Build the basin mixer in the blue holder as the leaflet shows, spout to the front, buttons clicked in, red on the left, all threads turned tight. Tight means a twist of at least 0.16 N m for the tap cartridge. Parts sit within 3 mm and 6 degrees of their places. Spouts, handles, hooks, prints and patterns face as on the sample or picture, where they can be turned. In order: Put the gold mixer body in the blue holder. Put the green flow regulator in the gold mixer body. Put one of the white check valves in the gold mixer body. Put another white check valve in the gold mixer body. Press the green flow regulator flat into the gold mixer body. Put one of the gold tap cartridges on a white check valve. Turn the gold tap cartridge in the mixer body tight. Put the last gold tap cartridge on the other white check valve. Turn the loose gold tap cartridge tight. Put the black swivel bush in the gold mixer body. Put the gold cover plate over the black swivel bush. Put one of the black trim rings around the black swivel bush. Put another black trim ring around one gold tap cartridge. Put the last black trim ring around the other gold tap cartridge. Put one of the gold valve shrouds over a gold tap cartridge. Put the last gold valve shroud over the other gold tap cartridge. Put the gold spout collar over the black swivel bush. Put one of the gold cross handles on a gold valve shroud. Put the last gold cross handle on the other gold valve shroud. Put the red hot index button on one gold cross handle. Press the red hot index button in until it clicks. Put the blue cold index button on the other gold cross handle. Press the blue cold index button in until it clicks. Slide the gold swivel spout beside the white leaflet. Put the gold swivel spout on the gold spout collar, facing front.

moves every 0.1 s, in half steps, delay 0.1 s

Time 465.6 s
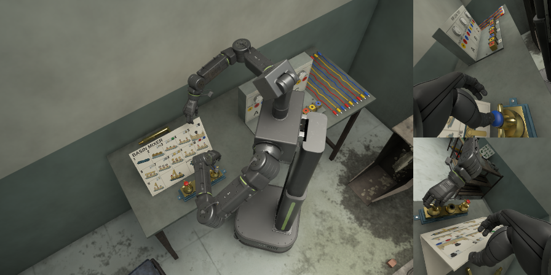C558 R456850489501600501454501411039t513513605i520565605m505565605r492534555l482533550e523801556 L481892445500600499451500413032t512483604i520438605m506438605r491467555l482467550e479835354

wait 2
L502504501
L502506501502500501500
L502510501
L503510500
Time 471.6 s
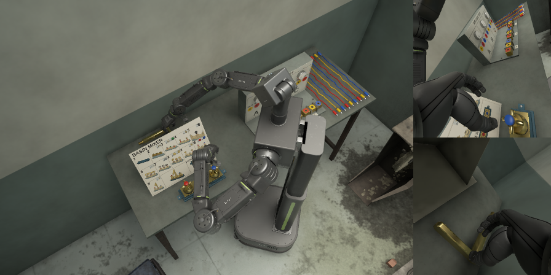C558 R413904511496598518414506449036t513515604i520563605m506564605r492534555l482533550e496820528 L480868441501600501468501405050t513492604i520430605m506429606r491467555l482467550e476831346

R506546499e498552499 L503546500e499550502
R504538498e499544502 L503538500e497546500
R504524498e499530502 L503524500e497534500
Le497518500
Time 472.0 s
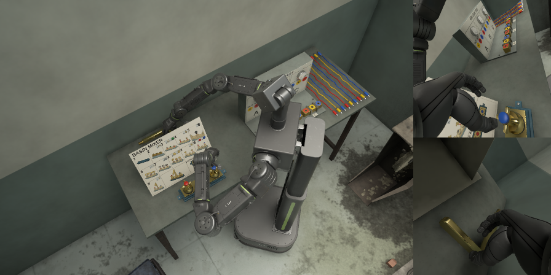C558 R413913511496598518414506449036t513515604i520563605m506564605r492534555l482533550e496828528 L480877441501600501468501405050t513492604i520430605m506429606r491467555l482467550e476839345

R503498500
hold
hold
hold
R500512503499500502500t500502500i500499500m500498500
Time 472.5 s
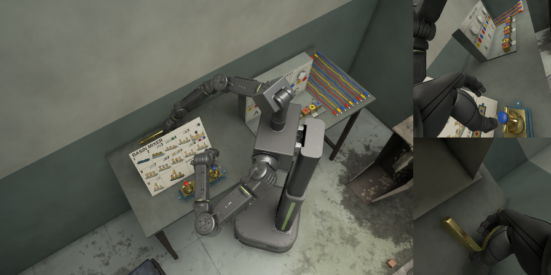C558 R413913511496598518414506449036t513515604i520563605m506564605r492534555l482533550e496830528 L480878440501600501468501405050t513492604i520430605m506429606r491467555l482467550e476842346

R499526504t500505500i500495500m500495500
R501538506
R502542504499502502500t500505500i500495500m500495500
R503534502t500504500i500495500m500495500
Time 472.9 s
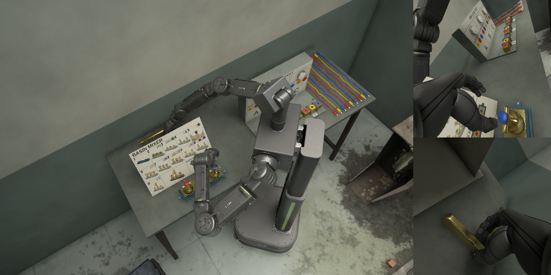C558 R413917512496598518414506449028t513519605i520560605m505560605r492534555l482533550e497834527 L480878441501600501468501405050t513492604i520430605m506429606r491467555l482467550e476842346

R502524501t500504500i500495500m500495500
Rt500504500i500495500m500495500
Rt500504500i500495500m500495500
Rt500504500i500495500m500495500
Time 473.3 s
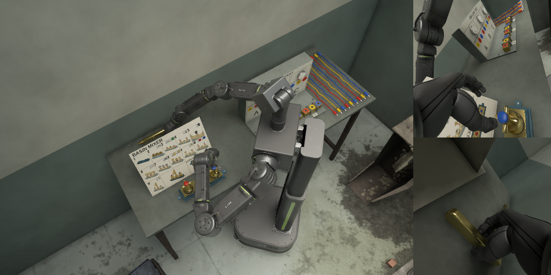C558 R412922512496598517414505449017t513524605i520553605m505554605r492534555l482533550e497839525 L480878440501600501468501405050t513492604i520430605m506429606r491467555l482467550e476842346

Rt500505500i500497500m500495500
Rt500505500i500501500m500500499
Rt501508498i499496499m500497499l500500499
Rt501515494i499492497m499493496r500500498l500500498
Rt502520492i498488496m499489495l501500498 L502500501
Rr500500497l501500498
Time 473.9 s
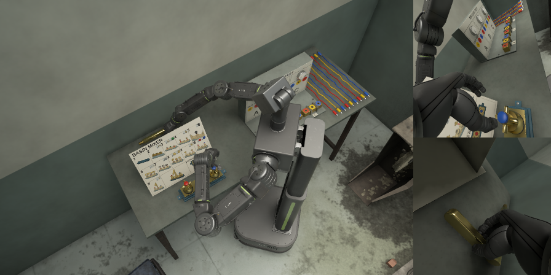C558 R412922512495598517414505449011t513528604i520551605m505551605r492534554l482533549e497839525 L480878441501600501468501405050t513492604i520430605m506429606r491467555l482467550e476842346

R504498498t502520492i498489496m499489495l501500498
Rm499490496r500500498
R510498503501500498500r500500498l500500498
R522498510502500494500
R538498520505502491500i498489496r500500498l500500498
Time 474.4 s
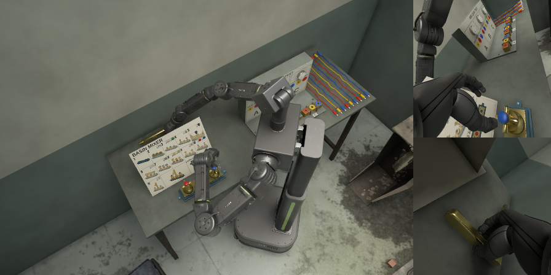C558 R413922513496598518414505449010t513528604i520550605m504551605r492533551l483533546e497839525 L480878441501600501468501405050t513492604i520430605m506429606r491467555l482467550e476842346

R554498528504502488500
R565498534506502487500m500489495r500501498l500501498
R568498537506502487500e524476547
R568498537506504487500e531480548
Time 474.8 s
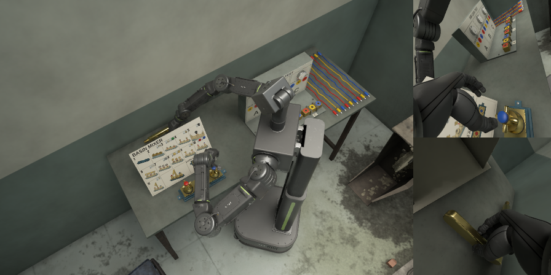C558 R421922517502598520414512450010t512527604i520550605m505550605r492534549l482533544e499834531 L480878441501600501468501405050t513492604i520430605m506429606r491467555l482467550e476842346

R567498535506504487500e534490547
R566498532506508487500m500490496r499501499l500501499e536490544
R566498530506512487500e534494540
R565498524506516487500e531492535
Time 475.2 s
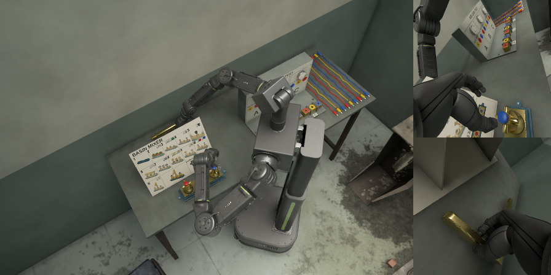C558 R432922524510597523414520454010t512527604i520549605m505550605r492535548l482534543e505831539 L480878441501600501468501405050t513492604i520430605m506430606r491467555l482467550e476842346

R565498521506518487500
R564498516504520485500
R565498511504522485500e530494527
R566498504504522485500e527498524
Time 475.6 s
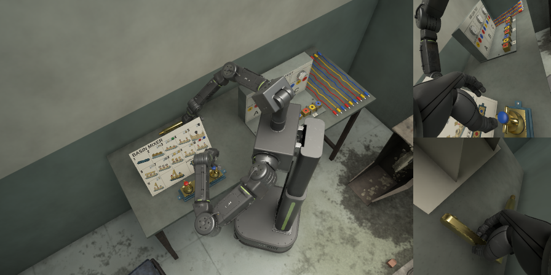C558 R443922527520595524411528464011t512526605i520548605m505550605r491535547l482535543e510829546 L480878441501600501468501405050t513492604i520430605m506429606r491467555l482467550e476842346

R567498500504522485500t503523491i498492497r500501499e528500522
R566498494504522485500e516496515
R564498487502524484500
R552498486503520487500
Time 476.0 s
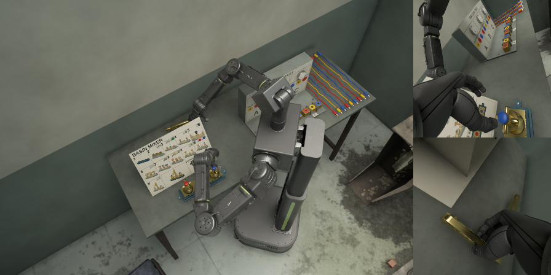C558 R455922527530593523409535476011t512525605i519549605m505550605r491536547l482535543e515828550 L480878441501600501468501405050t513492604i520430605m506429606r491467555l482467550e476842346

R533498491
hold
R506500499
hold
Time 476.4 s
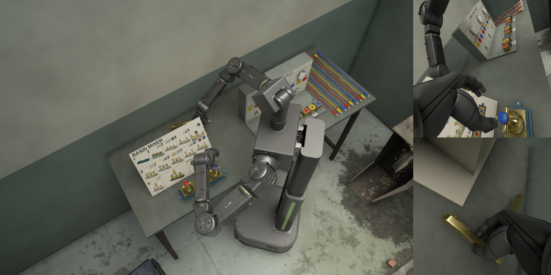C558 R460922526534591521409538483012t513525605i519549605m505550605r491536547l482535543e517827552 L480878441501600501468501405050t513492604i520430605m506429606r491467555l482467550e475842346

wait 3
R504500501
hold
Rm499491497
hold
hold
Re486490492
Re474474484
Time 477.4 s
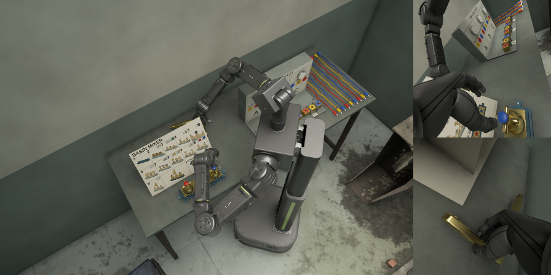C558 R460922526534591521409538482012t512525605i519549605m505551605r491536547l482535543e517827552 L480878441501600501468501405050t513492604i520430605m506429606r491467555l482467550e476842346

Re465456477
Re455452469
Re452450464
R503498500501502496500e456458465
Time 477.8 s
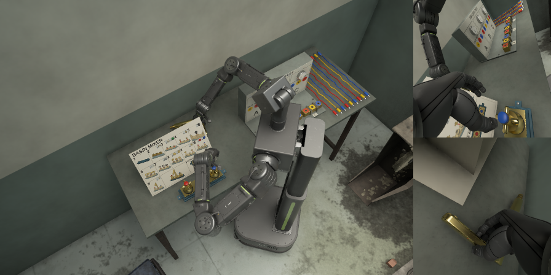C558 R460923526534592521409538482012t512525605i519549605m505551605r491536547l482535543e513821549 L480878441501600501468501405050t513492604i520430605m506429606r491467555l482467550e476841346

hold
hold
hold
Rt502524491i499492498
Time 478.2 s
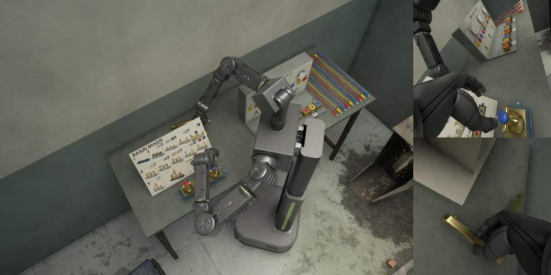C558 R460922526535591521409539483012t512525605i519549605m505551605r491536547l482535543e508816545 L480878441501600501468501405050t513492604i520430605m506429606r491467555l482467550e476842346

hold
hold
R516500493501506496500
R535500485502512491500e511510509
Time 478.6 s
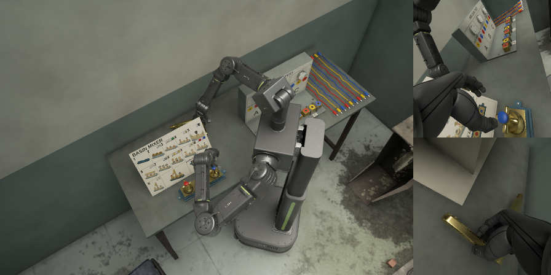C558 R460922526535591521409539483012t512525605i519549605m505551605r491536547l482535543e508816545 L480878441501600501468501405050t513492604i520430605m506429606r491467555l482467550e476842346

R551500474500520490500e519518518
R561498469502522491500e530524524
R560498463499524494500e530528524
R558500462501524496500e529532521
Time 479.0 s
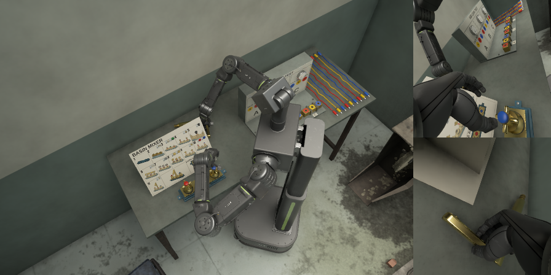C558 R467922522539590517409541491013t513525605i519549605m505551605r491536547l482535543e512818549 L480878441501600501468501405050t513492604i520430605m506429606r491467555l482467550e476842346

R557502458500522497500e526534518
R552498457501522496500e524534514
R553500456501522496500e522538510
R553500456498522496500e522540507
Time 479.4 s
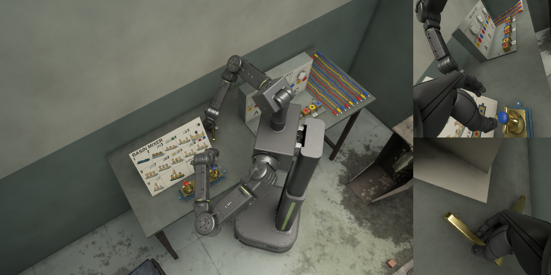C558 R476922516541590512409541503012t513525605i519550605m504551605r491536547l482535543e518823553 L480878441501600501468501405050t513492604i520430605m506429606r491467555l482467550e475842346

R555502457498522496500e519538505
R555500457498520496500e510528500
R553500456500520497500
R553500456500518497500
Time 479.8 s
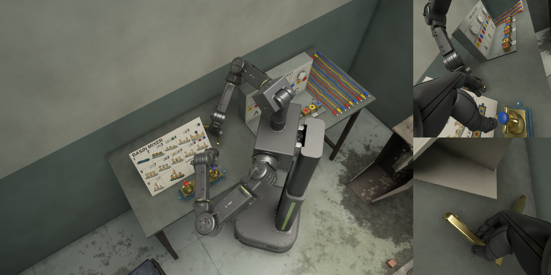C558 R486922507543590506411542516013t513525605i519550605m504551605r491536547l482535543e522830554 L480878441501600501468501405050t513492604i520430605m506429606r491467555l482467550e476842346

R550500460500518497500
R541498468498518496500t500524491
R529500480498514496500
hold
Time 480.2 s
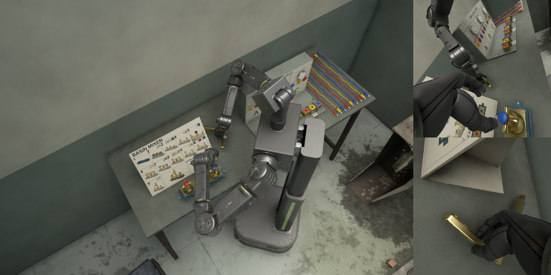C558 R493922501543590501413541526013t513525605i519550605m505551605r491536547l482535543e522833554 L480878441501600501468501405050t513492604i520430605m506429606r491467555l482467550e476842346

hold
R504500498
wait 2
Lt500501500i499499500
Lt500505501i499494501m499496500r500500504l501500501
Lt500511500i498487500m499490500r500500522l501502514
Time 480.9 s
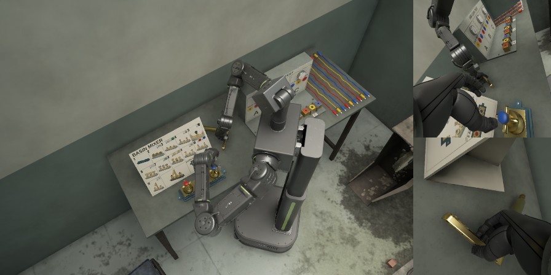C558 R494922500543590500413541527013t512525605i519549605m505551605r491536547l482535543e522834554 L480878441501600501468501405050t513493604i520429605m506429606r492467555l482467550e476842346

Lt500515499i498485499m498484500r498478543l499490534
Lt500514498i498489498m498485499r497448542l494463539
Li499493498m499490499r498445525l493445522
Lt500504499i500497499r500467506l493455503
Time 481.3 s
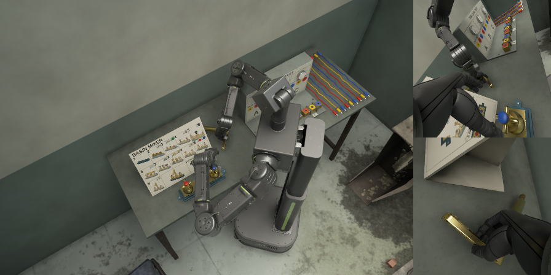C558 R494922500543590500413542527013t512525605i519549605m505551605r491536547l482535543e522834554 L480878441501600501468501405080t513507604i518414605m504415606r490449598l481459583e476842346

Li500498500r501485498l499479495
Ll501494497
hold
hold
